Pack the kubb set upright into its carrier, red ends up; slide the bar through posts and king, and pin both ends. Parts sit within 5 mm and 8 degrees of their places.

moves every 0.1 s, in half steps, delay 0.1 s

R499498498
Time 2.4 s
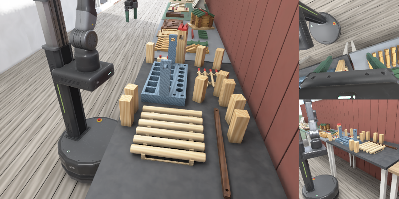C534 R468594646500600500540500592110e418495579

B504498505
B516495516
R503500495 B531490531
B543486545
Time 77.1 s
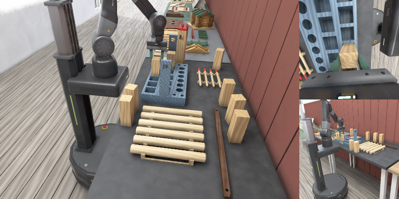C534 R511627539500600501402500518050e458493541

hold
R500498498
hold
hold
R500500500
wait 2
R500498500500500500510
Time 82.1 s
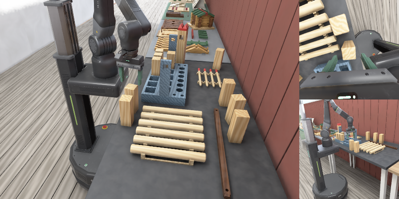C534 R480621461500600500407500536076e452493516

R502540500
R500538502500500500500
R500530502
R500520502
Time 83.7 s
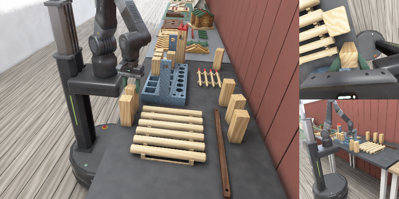C534 R480630461500600500407500536050e458496510

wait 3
R498490502
R498478502
R500458502
R500442502
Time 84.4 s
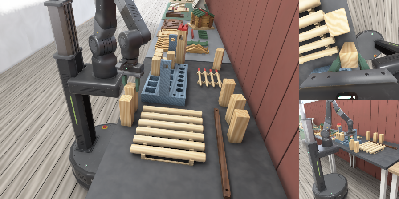C534 R480624461500600500407500536050e455494513

R502438506
R509442514
R524446533
R537448552
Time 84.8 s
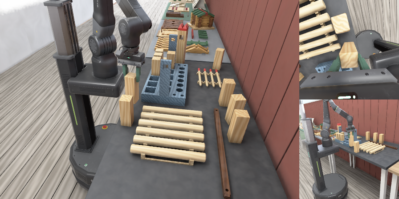C534 R482613464500600499407500536050e447492523

R548452569
R554458579502498500500
R559462585502496498500
R559462585502496498500
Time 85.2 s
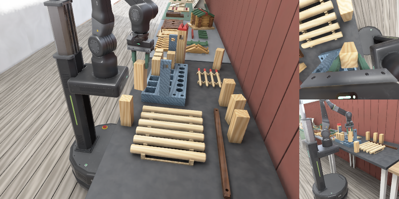C534 R493604480500600499406500534050e440491532

R559464587502494500500
R559464587502494500500
R557464587500494498500
R555464587500494498500
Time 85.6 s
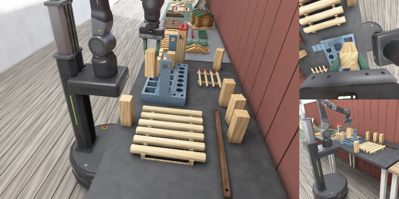C534 R506596498500600499405500530050e434491535

R553462587502494500500
R553462589502494500500
R553462589502494500500
R551464589502494500500
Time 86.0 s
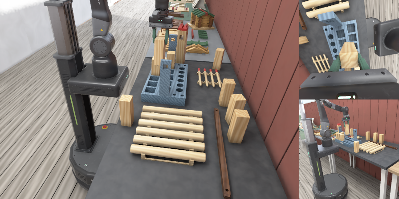C534 R518587519500600499403500526050e434491534

R551468591502494500500
R549474591502494500500
R545492584502494500500
R540514574
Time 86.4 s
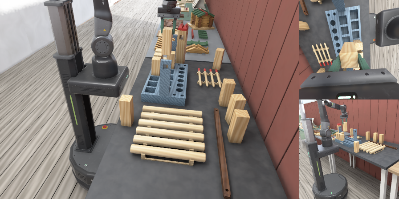C534 R527583536500600500402500522050e441491535

R531542558500496498500
R522566541500496498500
R511586521502496500500
R504594508502496500500
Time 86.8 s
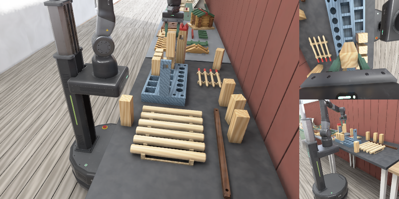C534 R532598545500600500402500519049e452492539

R500586500
R498568500
R498546500
R498528498
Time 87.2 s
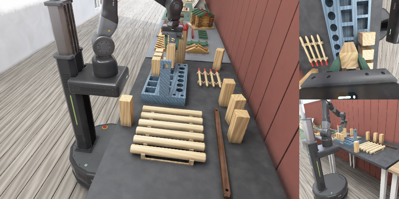C534 R532611546500600500402500518049e461494542

R498512498
hold
hold
hold
hold
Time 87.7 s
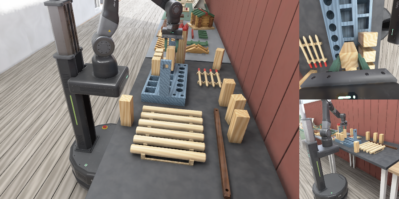C534 R532613545500600500402500518050e462494542

hold
R498498498
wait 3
R500504498
R500512500
R498516500
R498514500
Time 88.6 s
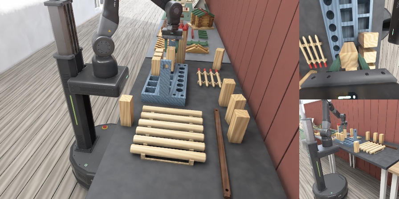C534 R532615545500600500402500518050e464494542

R498514498
R498514498
R498516500
R500522500
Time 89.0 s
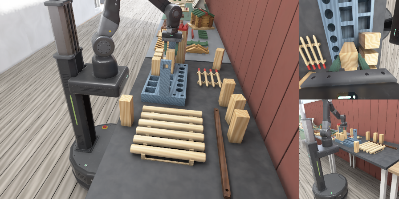C534 R532618545500600500402500518050e466495543

R500530500
R498534498
R498528498
R498520500
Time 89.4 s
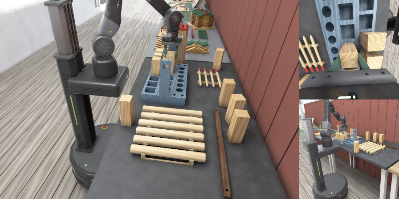C534 R532625545500600500402500518050e472497545

R498510500
hold
hold
R498498500500500500510
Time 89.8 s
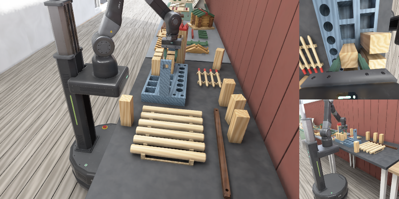C534 R532627545500600500402500518050e473498545

R498498500500500500507
hold
hold
R500498498
R500490498
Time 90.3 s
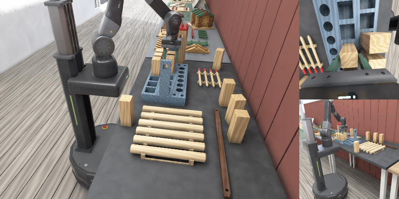C534 R532627545500600500402500518057e473498545

R498478500
R498462500
R502452498
R511456485
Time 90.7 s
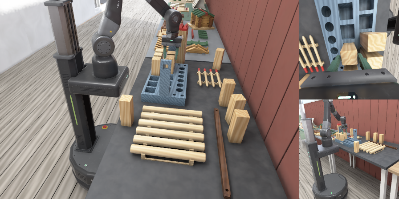C534 R532620545501600500402501518057e467496543

R524468471500500502520
R545478451
R561488437500500500500
R570496426
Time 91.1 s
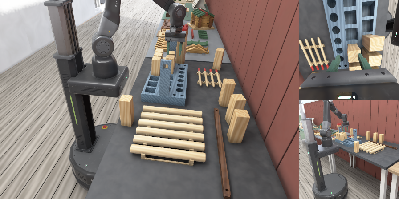C534 R539615538500600501402500518057e471497540

R574498422
R574500420
R574502420500498500500
R574504420500496500500
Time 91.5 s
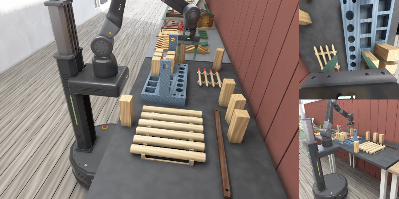C534 R558615519499600501402499518077e485502534

R576504420498496498500
R574504422498496498500
R574504422
R574504420500496500500
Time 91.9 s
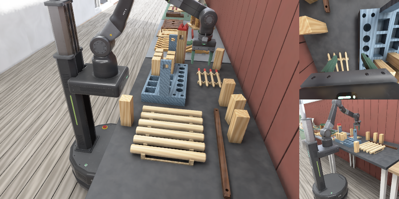C534 R572616504499600501401499515077e499511527

R574504420
R574504422498496498500
R570504426
R561504437
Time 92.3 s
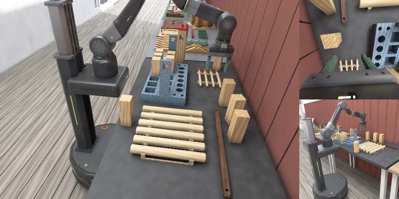C534 R588617486499600500401499512077e512523518

R547502449500498500500
R532500466
R519500479
R507498490
